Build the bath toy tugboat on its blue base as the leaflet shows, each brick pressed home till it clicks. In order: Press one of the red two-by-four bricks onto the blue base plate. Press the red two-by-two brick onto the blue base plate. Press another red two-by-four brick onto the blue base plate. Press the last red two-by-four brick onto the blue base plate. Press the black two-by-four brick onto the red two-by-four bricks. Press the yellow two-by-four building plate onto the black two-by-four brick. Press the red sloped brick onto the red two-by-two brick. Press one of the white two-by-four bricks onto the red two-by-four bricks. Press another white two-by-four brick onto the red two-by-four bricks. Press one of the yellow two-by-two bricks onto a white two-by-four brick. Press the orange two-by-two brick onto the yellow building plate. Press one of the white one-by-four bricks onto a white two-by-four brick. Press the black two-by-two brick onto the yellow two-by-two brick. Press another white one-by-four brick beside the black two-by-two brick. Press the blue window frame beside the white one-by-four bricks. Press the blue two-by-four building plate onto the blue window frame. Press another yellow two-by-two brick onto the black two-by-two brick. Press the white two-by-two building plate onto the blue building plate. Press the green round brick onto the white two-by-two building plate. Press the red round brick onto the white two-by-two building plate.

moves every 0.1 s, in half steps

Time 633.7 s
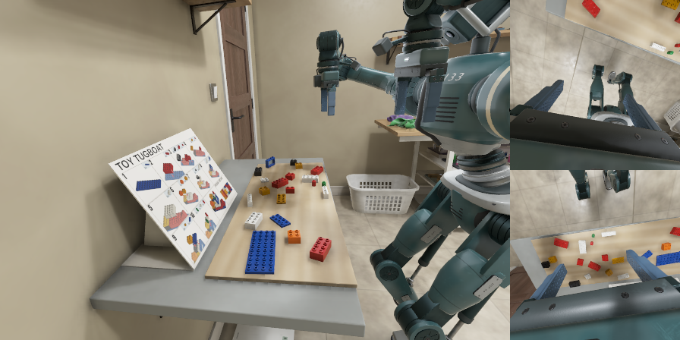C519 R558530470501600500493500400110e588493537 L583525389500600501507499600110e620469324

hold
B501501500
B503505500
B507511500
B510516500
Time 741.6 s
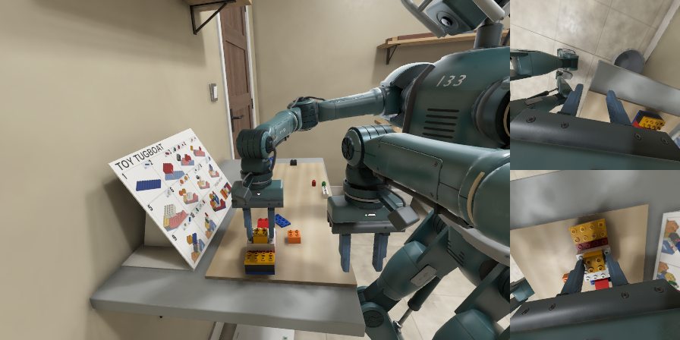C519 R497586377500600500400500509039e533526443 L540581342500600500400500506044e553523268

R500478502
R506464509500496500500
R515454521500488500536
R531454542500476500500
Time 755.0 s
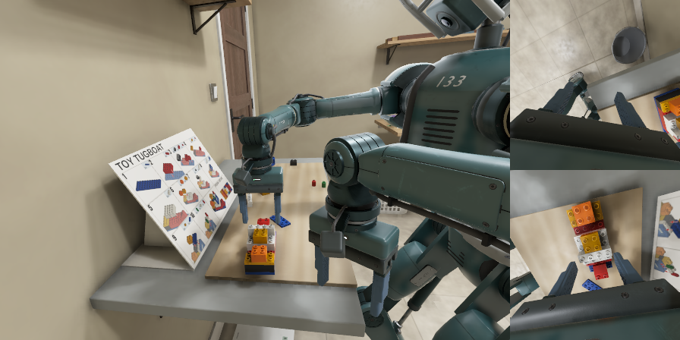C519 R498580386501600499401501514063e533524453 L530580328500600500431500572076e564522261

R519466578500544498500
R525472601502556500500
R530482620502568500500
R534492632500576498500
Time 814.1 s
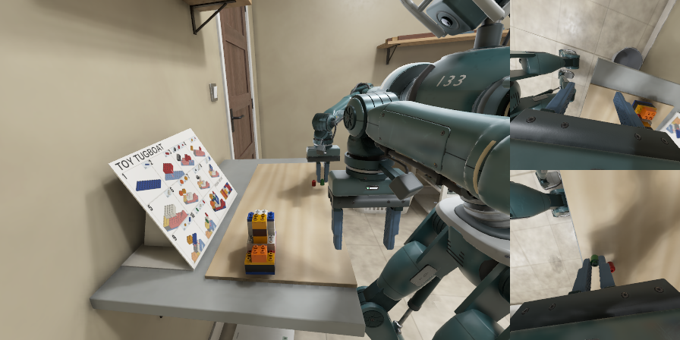C519 R553591468500600500400500509014e606522520 L541569343500600500400500510072e553520268

R445422410e378506482
R434420391e346498461
R428424382e337490439
R427434378e344482419
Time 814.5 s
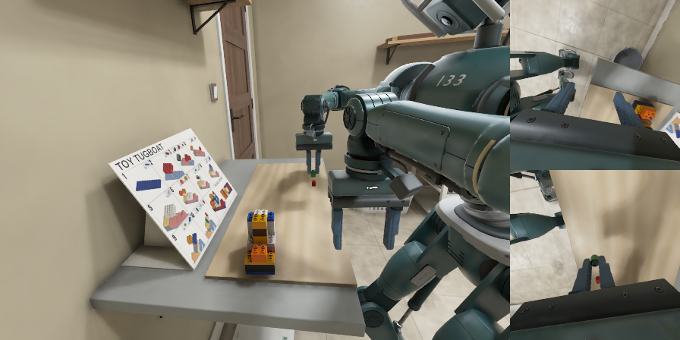C519 R540574446500600501400500509014e575522512 L541569343500600500400500510072e553520268

R426454374
R426474374
R426488376
R426500376
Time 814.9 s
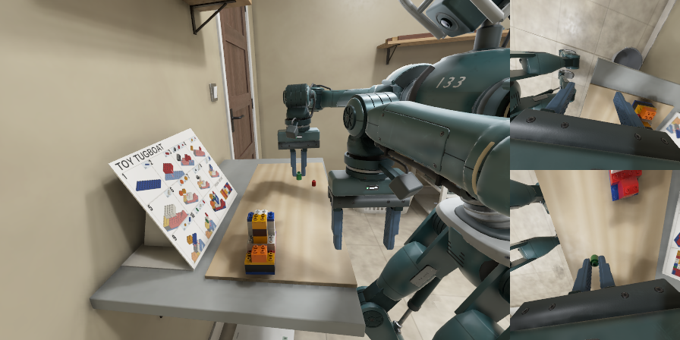C519 R524567419501600501400501509014e548519490 L541569343500600500400500510072e553521268

R427508378
R428512384
R438516400
R450518422
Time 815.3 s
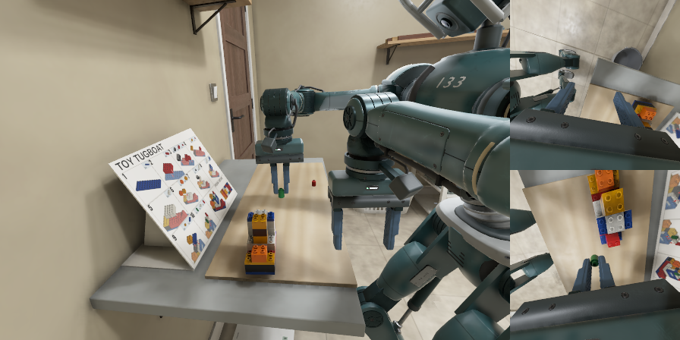C519 R510568394501600501400501509014e535519464 L541570342500600500400500510072e553521268

R467516448
R478512468
R488508486
hold
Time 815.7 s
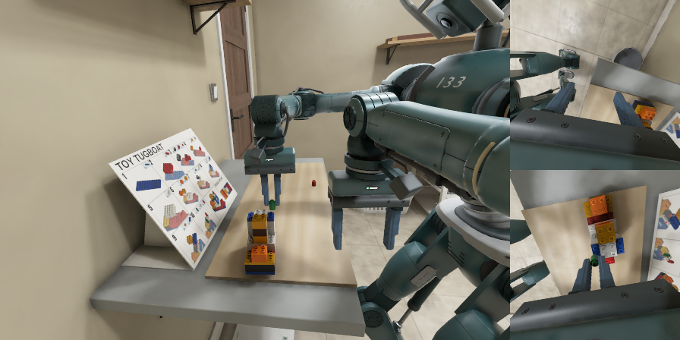C519 R505571386500600500400500509014e533520456 L541570342500600500400500510072e553521268

hold
hold
hold
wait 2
R498506500
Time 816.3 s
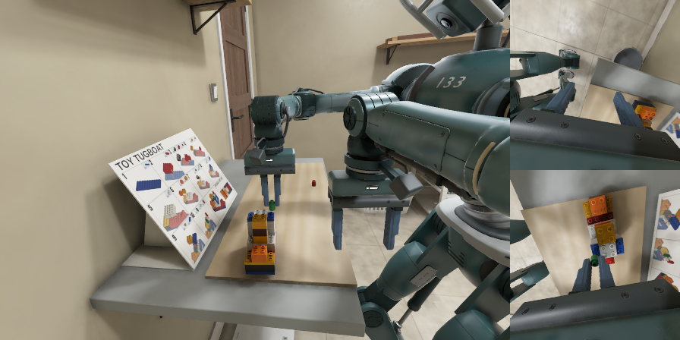C519 R505571386500600500400500508014e533520456 L541570343500600500400500510072e553521268

R494510501501500498500
R494510501
hold
R500504500
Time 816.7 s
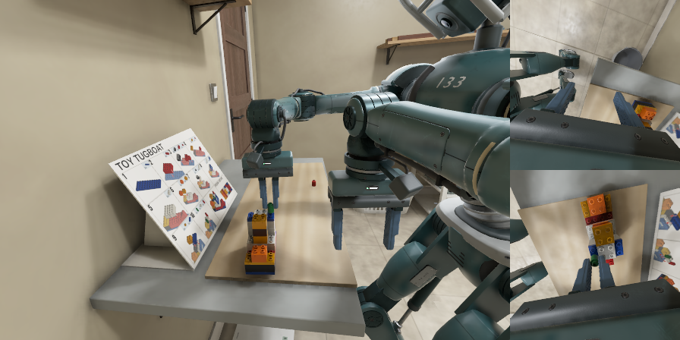C519 R504573386501600501400501509014e533521455 L541570342500600500400500510072e553521268

R500504500
R500508500
R500508500
R502510500
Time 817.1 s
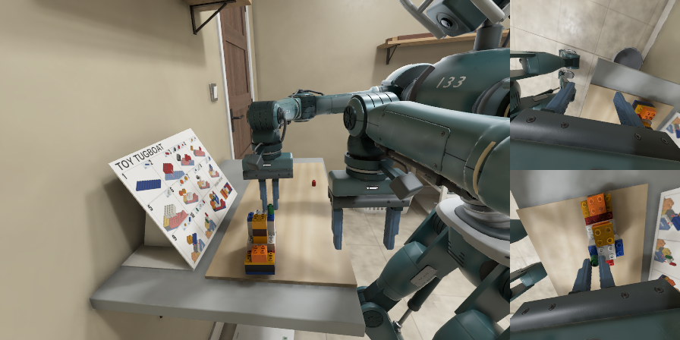C519 R504574387501600501400501509014e533522455 L541569343500600500400500510072e553521268

R502512501
hold
hold
R500502500
R500498500
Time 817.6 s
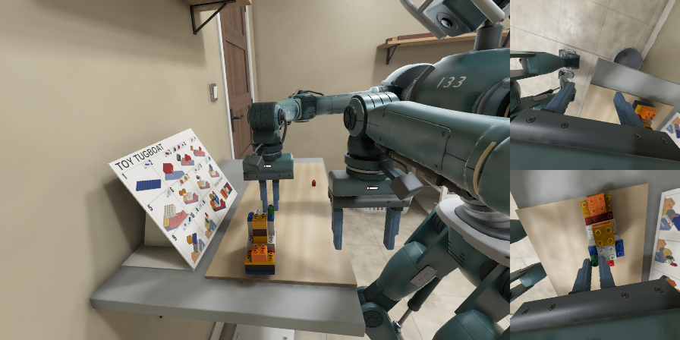C519 R504574387501600501400501509014e533522455 L541570343500600500400500510072e553521268

hold
hold
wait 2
R500496500
hold
